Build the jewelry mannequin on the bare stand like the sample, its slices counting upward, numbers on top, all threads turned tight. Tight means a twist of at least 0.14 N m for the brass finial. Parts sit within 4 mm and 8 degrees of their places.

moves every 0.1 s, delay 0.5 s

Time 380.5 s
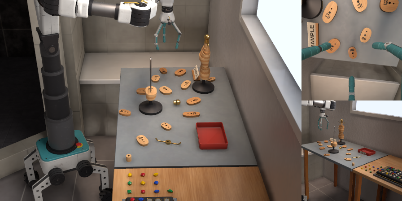C533 R525769813500600500409500542107t500440699i552530699m449530700e487690728

R510506508500537499500
R510507507500537499500
R509508507500537500500
R508509506500537500500
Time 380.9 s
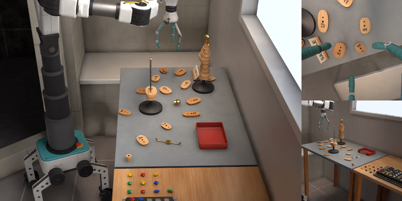C533 R530770816499600500436500577107t500440699i552530699m449530700e487691734

R507510506500536500500e498505513
R507510506500536499500
R507510505500537499500
R506512505499537500500
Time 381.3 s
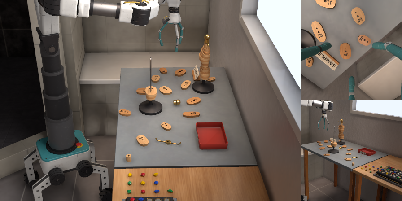C533 R534773818500600500476500597107t500440699i552530699m449530700e487693738

R505512505500537500500
R504513505500537500500
R503513504500537499500
R503513503500536499500e498507512
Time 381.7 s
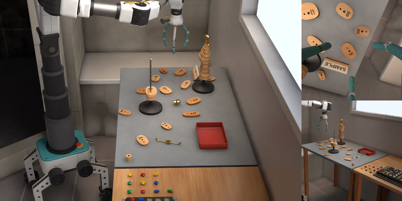C533 R537777820500600500521500598107t500440699i552530699m449530700e486695743

R502514503500536500500
R501515503500536500500
R500515502500537500500
R500515502500537499500
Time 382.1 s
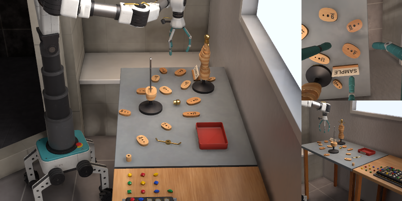C533 R539782822499600500562501579107t500440699i552530699m449530700e485698747

R500516502500537499500
R500517503500537500500
R500517502500537500500e495509512
R499518501500537500500e495510510
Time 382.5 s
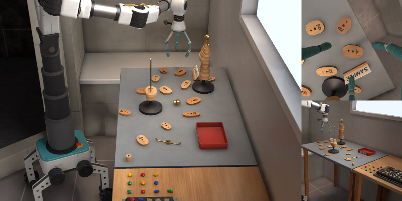C533 R541787823499600500590501545107t500440699i552530699m449530700e484701751

R499519501500536499500e495511510
R499520501500536499500e494512511
R499519501500533500500
R498518501500529500500
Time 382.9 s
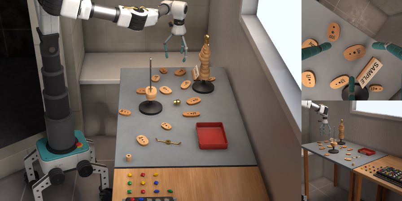C533 R541793824499600500600501501107t500440699i552530699m449530700e482705753

R498513501500521499500
R498509500500514499500
hold
R499501500500503500500
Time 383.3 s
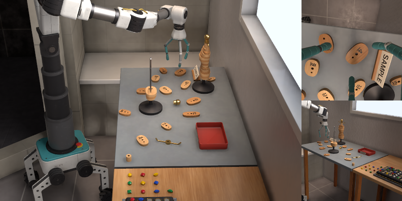C533 R542802824499600500588501453107t500440699i552530699m449530700e480710757

hold
hold
R498498500
hold
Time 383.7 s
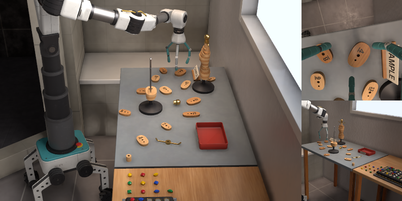C533 R542806824500600500577500437107t500440699i552530699m449530700e479712759

R497503500500499500500
R496509501500498500500
R494517502500496500500
R494522503500495499500
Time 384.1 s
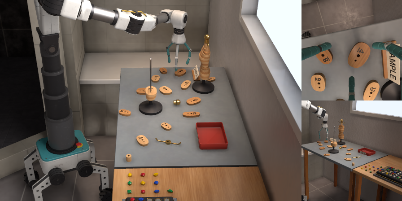C533 R542806824500600500576501435107t500440699i552530699m449530700e478712759

R495522502
R496517501
R498509500
hold
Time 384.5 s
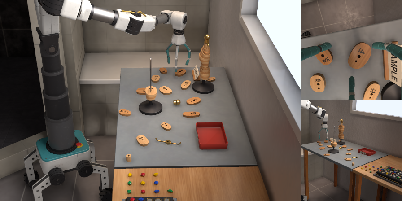C533 R541808824499600501577501437107t500440699i552530699m449530700e478713760

hold
hold
hold
hold
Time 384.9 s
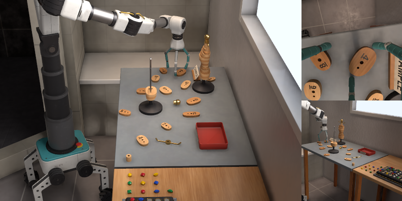C533 R540815825500600500580500440107t500440699i552530699m449530700e475716763

hold
R497498500
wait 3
Ri489494500m511494500
hold
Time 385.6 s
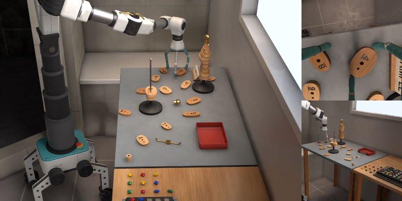C533 R540816825500600501580500440107t500440699i552530699m449530700e475717763

Ri491495500
Ri491496500m508496499
Ri486495499m512495498
Ri482494499m516495498
Ri478494498m520496498
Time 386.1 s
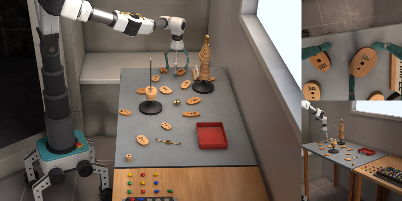C533 R540816825500600501580500440103t500440699i550529699m451528700e475717763

Ri476496498m523498498
Ri475498497m526500497
hold
hold
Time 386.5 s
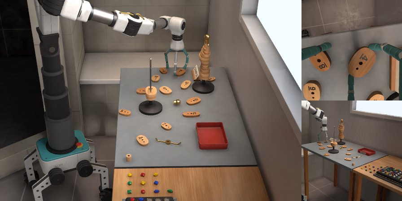C533 R540816825500600501580500440095t500440699i545524700m455523700e475717763

R498493499
R497486496
R494474488500499500500e514490470
R491464478499497500500
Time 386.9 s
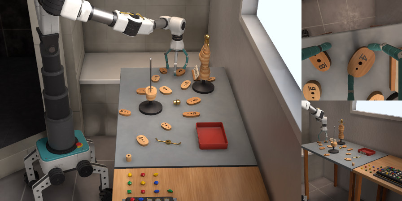C533 R540816825500600501580500440094t500440699i544523700m455523699e475717763

R488454467500495500500
R485448459500492501500
R483445454500490501500
R482444454500489501500
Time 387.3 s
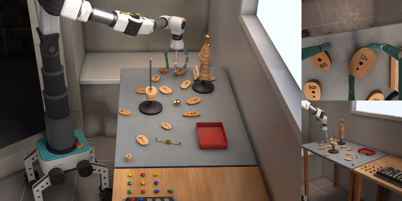C533 R540815824500600501580500440094t500440699i545523700m456525699e476716761

R482445454500489501500e503475440
R482445454500488501500
R480447452499487501500
R479449450499487501500
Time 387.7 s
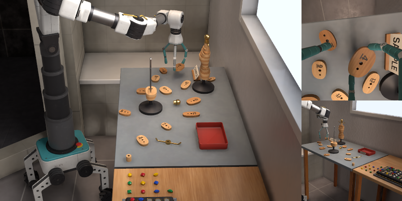C533 R537801814501600500583500444094t500440699i545523700m456525699e482711741

R478453448499487501500
R477455447500486501500
R476457446500486501500
R476458445500487501500
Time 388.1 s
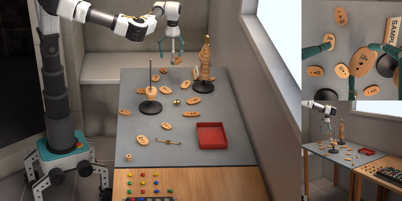C533 R530779796501600501590500457094t500440699i545523700m456525699e483701713

R476459444500488501500
R475461443499488501500
R475463442499488501500
R474465443499489501500
